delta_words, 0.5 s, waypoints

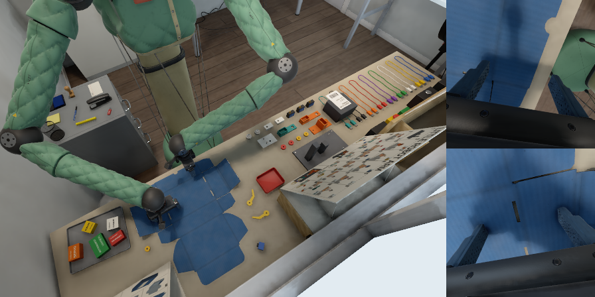R -299 1018 250, 0 100 0, -86 0 -51, 104. L -212 989 465, 1 100 -1, -51 1 86, 88. Base. Camera 1033, -4 87 49, 100 4 0

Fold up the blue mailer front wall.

R down 12 open 1 L right 5 down 31 near 7 cw 1
